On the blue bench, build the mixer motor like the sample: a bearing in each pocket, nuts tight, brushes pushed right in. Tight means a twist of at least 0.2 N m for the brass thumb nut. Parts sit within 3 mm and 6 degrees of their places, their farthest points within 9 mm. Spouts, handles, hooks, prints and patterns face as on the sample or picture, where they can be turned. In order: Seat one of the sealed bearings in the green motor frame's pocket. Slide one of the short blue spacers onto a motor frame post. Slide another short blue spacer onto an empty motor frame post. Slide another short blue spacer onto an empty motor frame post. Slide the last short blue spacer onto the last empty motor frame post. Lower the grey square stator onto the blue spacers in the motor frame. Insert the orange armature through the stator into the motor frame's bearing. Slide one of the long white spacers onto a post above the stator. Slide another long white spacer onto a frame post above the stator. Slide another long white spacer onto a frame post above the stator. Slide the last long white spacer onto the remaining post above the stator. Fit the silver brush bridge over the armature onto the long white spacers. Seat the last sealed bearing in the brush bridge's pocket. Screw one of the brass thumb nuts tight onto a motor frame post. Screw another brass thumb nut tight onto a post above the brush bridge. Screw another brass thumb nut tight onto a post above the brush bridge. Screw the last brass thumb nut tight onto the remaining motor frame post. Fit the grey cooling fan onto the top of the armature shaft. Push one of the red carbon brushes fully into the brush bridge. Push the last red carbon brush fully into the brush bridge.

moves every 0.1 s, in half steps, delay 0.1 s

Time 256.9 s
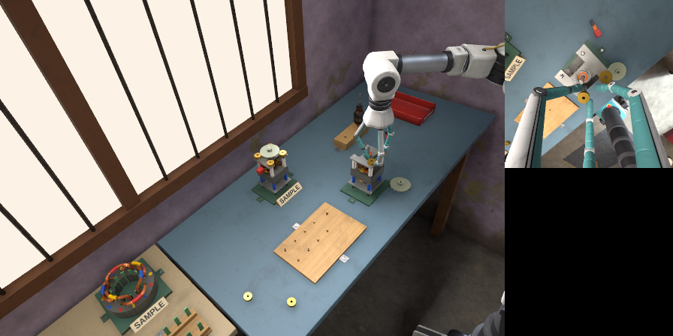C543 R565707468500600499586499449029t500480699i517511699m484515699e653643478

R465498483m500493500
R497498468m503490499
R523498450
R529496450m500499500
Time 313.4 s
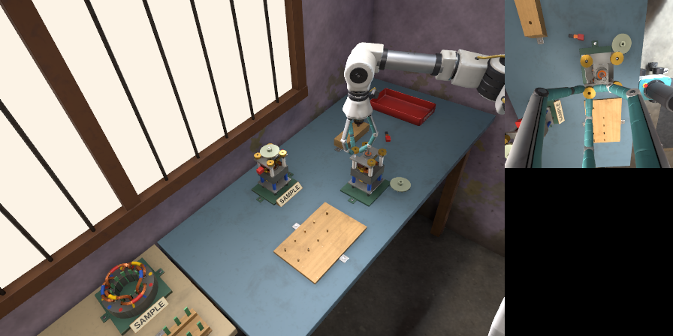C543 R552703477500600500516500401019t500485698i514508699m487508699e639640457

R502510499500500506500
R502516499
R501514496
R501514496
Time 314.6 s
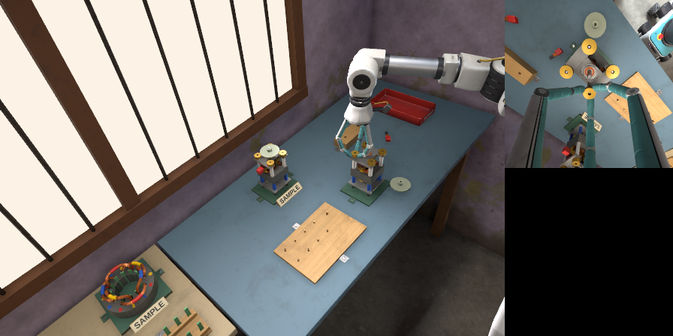C543 R553707477498600502441500420019t500485698i515506698m488511699e641641457

R501498498500610500500
R501500498502578501500
hold
Rt501509497i480496493m515486493
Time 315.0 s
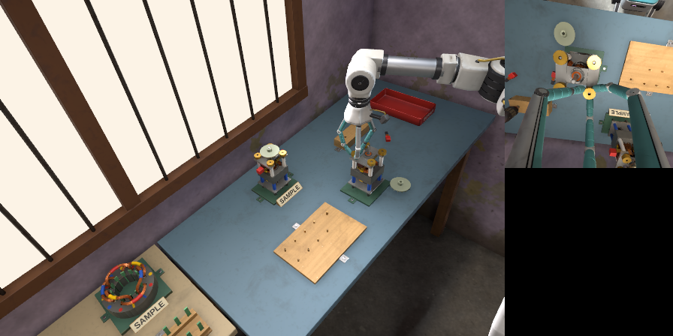C543 R553707477500600503406501465019t500485698i514507698m487510699e640641457

hold
hold
R500498500498468499500t500504499i490498497m508493497e500498500
R501498502496434499500t500500501i500499500m501500500
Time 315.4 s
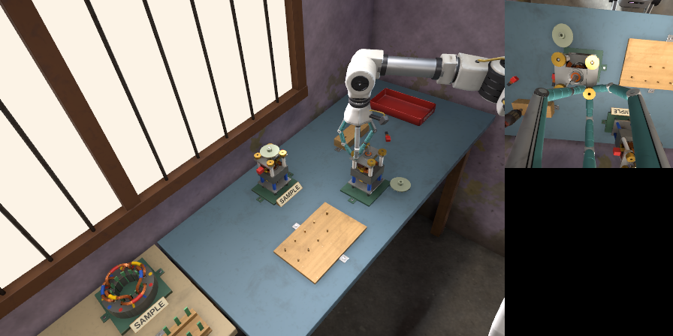C543 R553707476500600503406501467019t500485698i514508698m486510699e640641457

R511498520497398497500t500499500i501500500m500501500
R519500535497384497500t500499500i502499500m500502500
R506500521496412499500
R482498499498452499500t500499500
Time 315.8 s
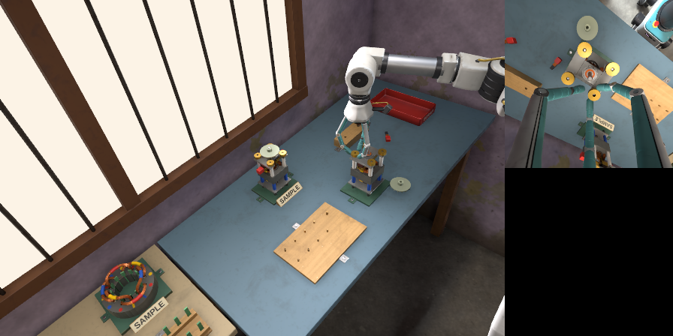C543 R554707480500600501438501421025t500484699i518510699m484512699e640641457

R455498474
R451496469
R477496466i495504500
R510496467i488506499e523498499
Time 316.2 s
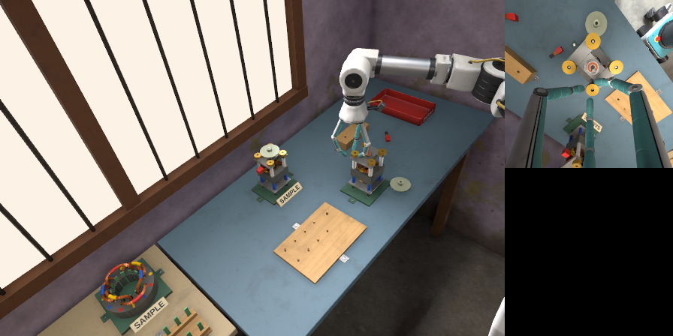C543 R549707478501600500449500414029t500483699i526505700m485512699e636642457

R537496467i488502498e549500498
R549498467i496501499e553500497
R535498487t500507498i500499500
R515498521t500507498
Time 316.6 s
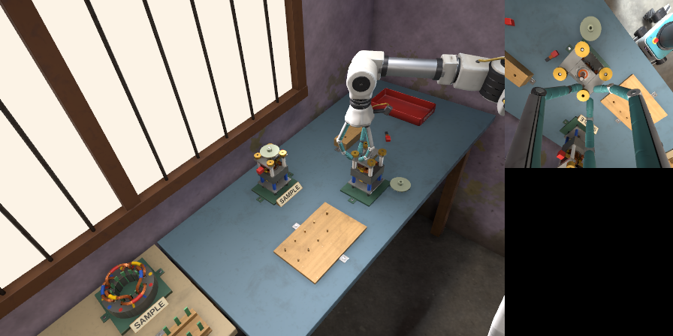C543 R554707473500600500449500414024t500481699i514509698m485512699e641641457

R503498547t500500499i502500501m499499500
R499498552t500498500
R489498530t500498501i501500500m499493499
R474498503t500499501m503489498
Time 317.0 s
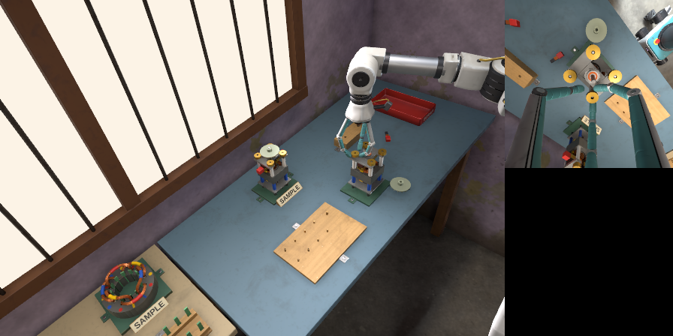C543 R555707479500600500449500414029t500482698i515509699m481518701e641641457

R457498477m502494499
R451496469m500498500
R476496468i496504500m500501501
R508496467i489507499m500502500
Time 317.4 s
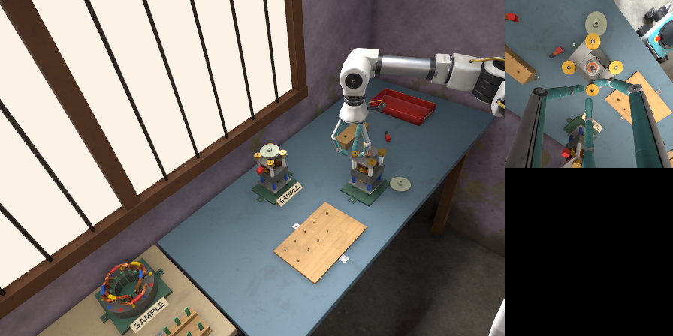C543 R549707477501600500449500414029t500482699i526506700m484509699e636641457

R539498468i490502498m500501500
R551498467i497501499
R536498490t500507498i501499500
R515496521t500506498
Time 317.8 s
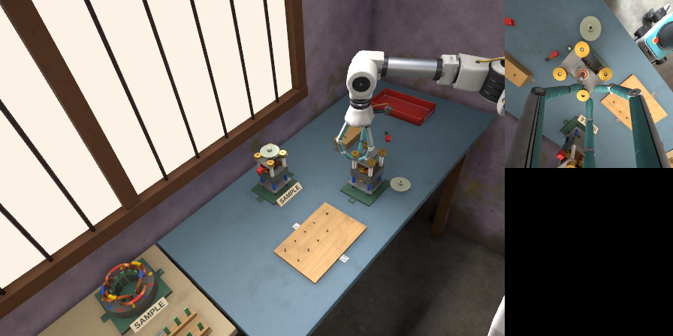C543 R554707473500600500449500414025t500480699i514510698m484511699e641641457

R503498547t500501500
R499498552t500499501m498496500
R489498530t500498501m499493500
R475500501m503490498
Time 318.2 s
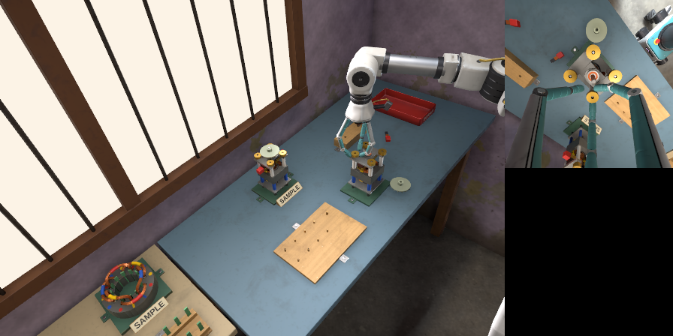C543 R555707480500600500449500414029t500482699i516509698m480517700e641642457

R457498477m502495499
R453496469i500502501m500498500
R476496468i497505501e485492500
R507496469m500501500e519498499
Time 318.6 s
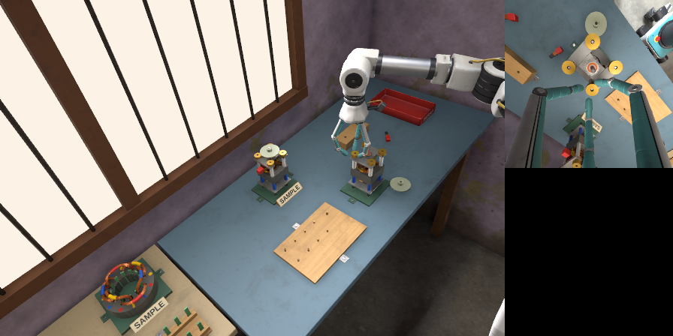C543 R549707477501600500449500414030t500481699i525507700m483510699e636642457

R539496468i492502499e549498498
R549498467i497501499
R534496489t500506498i499500499
R514496523t500505499i501499500
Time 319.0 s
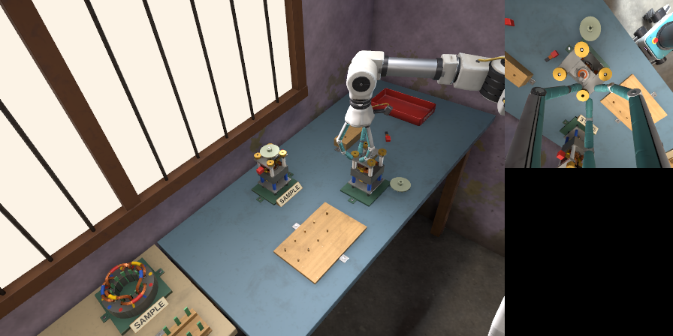C543 R554707473500600500449500414026t500480699i516510699m484510699e641641457

R502498549t500501500m499500500
R499498552t500499501
R489498530m499493500
R475500501t500499500m502490499
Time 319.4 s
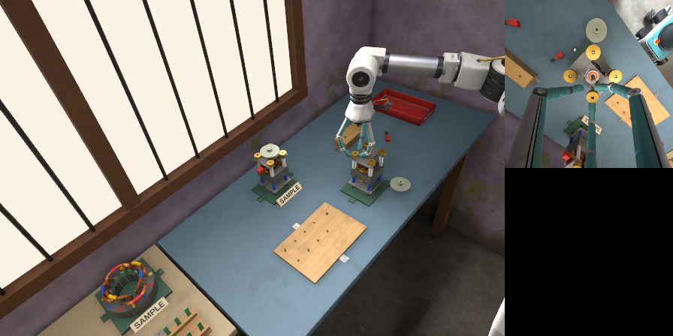C543 R555707480500600500449500414030t500481699i517509699m480516700e641641457

R457498477t500499500m501496500
R453496469i500502500m500498500
R476496468i496505500
R509498469m500501500
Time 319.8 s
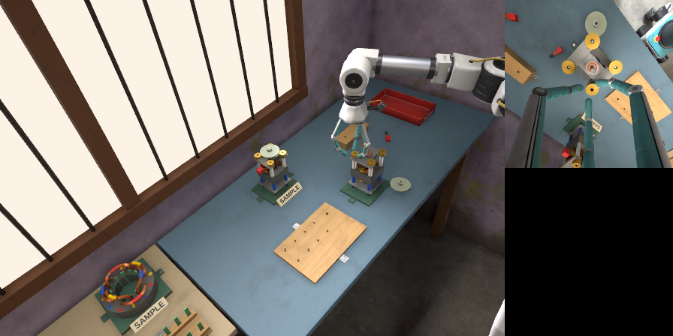C543 R549707477500600500449500414031t500480699i525508700m483509699e636641457

R541498468i494501499
R551498467i499501500
R534498489t500505499
R514498523t500504499i501499500
